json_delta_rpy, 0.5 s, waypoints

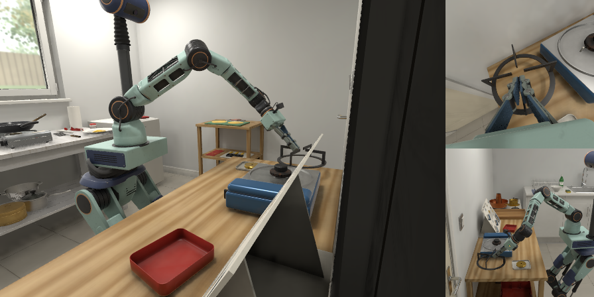R 676 260 111, 66 -26 -70, -37 -93 -1, 3. Base. Camera 753 -789 354, -35 91 -24, 93 36 -2

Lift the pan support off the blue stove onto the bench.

{"arm": {"position": {"x": -0.6, "y": 1.4, "z": -53.2}, "rotation": {"roll": 0.1, "pitch": 0.0, "yaw": 0.0}, "grip": 0.00}, "base": {"forward": -0.4, "left": -0.4, "turn_left": 0.0}}
